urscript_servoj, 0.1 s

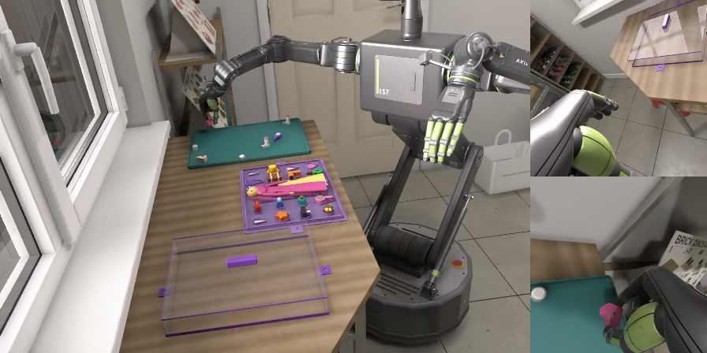R joints 103 96 -103 101 52 -93 93, 336 -638 81, 0 0 -100, 2 -100 0, 14, tips 15 26 124, 15 67 125, 7 43 65, -10 41 58, -21 40 52. L joints 102 68 -72 116 79 -89 47, 453 287 242, 0 0 -100, -100 0 0, 96, tips 15 12 123, 21 -106 124, 4 -106 125, -13 -107 122, -28 -104 102. Torso joints 303. Base. Camera 1428 668 762, -62 -61 -49, -65 75 -11
servoj([1.8001, 1.6798, -1.7904, 1.7591, 0.9001, -1.6215, 1.6151]) # right
rq_move(217) # right
set_thumb([0.015, 0.026, 0.124]) # right
set_index([0.015, 0.067, 0.125]) # right
set_middle([0.007, 0.043, 0.065]) # right
set_ring([-0.010, 0.041, 0.058]) # right
set_little([-0.021, 0.040, 0.052]) # right
servoj([1.7716, 1.1781, -1.2521, 2.0300, 1.3817, -1.5605, 0.8250]) # left
rq_move(0) # left
set_thumb([0.015, 0.012, 0.123]) # left
set_index([0.021, -0.106, 0.124]) # left
set_middle([0.004, -0.106, 0.125]) # left
set_ring([-0.013, -0.107, 0.122]) # left
set_little([-0.028, -0.104, 0.102]) # left
set_torso([0.303])
set_base([0.000, 0.000, 0.0000])

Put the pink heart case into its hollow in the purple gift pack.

servoj([1.8498, 1.7646, -1.8168, 1.8977, 0.8879, -1.5228, 1.4331]) # right
rq_move(255) # right
set_thumb([0.016, 0.038, 0.122]) # right
set_index([0.017, 0.055, 0.122]) # right
set_middle([0.007, 0.044, 0.063]) # right
set_ring([-0.010, 0.042, 0.056]) # right
set_little([-0.021, 0.041, 0.052]) # right
